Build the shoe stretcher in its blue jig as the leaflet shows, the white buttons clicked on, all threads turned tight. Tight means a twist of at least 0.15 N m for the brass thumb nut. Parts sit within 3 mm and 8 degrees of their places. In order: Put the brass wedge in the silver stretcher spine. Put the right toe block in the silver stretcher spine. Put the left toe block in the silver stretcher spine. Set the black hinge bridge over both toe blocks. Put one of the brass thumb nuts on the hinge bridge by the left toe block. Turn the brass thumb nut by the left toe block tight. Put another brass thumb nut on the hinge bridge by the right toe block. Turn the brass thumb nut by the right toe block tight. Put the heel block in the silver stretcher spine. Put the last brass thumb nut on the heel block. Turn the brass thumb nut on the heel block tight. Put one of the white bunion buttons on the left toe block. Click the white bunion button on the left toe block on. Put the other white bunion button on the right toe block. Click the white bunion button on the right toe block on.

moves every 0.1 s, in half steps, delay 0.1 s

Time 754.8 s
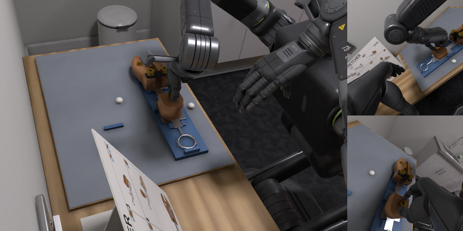C545 R511659427499600498484501599007t515531624i515561626m507545563r490543556l478542551e523600478 L557630396500600500596500529096t515512623i521394624m504394625r487393622l472396602e580604328

hold
Rt502506499i501493498e512484495
R502496501500498500500t500501500i500499500e518476494
R501490498500484500500t500499500i500501500e528464497
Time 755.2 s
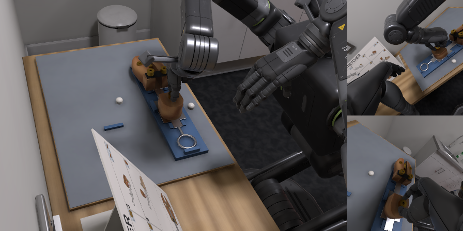C545 R511659427499600499484501599008t515531624i515562626m507545563r490543556l478542551e524599477 L557630396500600500596500529096t515512623i521394624m504394625r487393622l472396602e580604328

R501486498501464498500t500499500i500501500e536456501
R502484501501436498500t500498500i500501500e545446514
R503484503500416500500t500497500i500501500e535454536
R502488504500396500500t500498500i500502499e513476560
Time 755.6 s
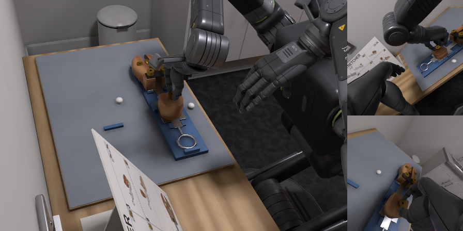C545 R511657426500600499458501591011t514529624i515565626m507545563r490543556l478542551e530591478 L557630396500600500596500529096t515512623i521394624m504394625r487393622l472396602e580604328

R500494503500384500500i500503499m500500502r500499502l500499501e494496580
R500498503502376501500i500502500m500498506r501497503l501497503e478520596
R502500501502374501500t501499500m499500506r500498506l501498505
R502498501502374501500m499499507r500499504
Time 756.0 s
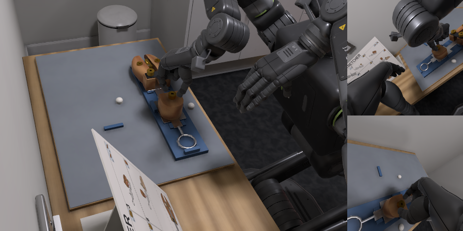C545 R511656426501600500407501537013t514528624i515567626m507544567r490540559l479539553e530589491 L557630396500600500596500529096t515512623i521394624m504394625r487393622l472396602e580603328

R502496501500376500500m500500505l500500502e479556620
R503496503500376500500m500499504r500500502l500500502
R503498503498376499500m500500502r500500502e487576611
R500500503497382500500r500500502
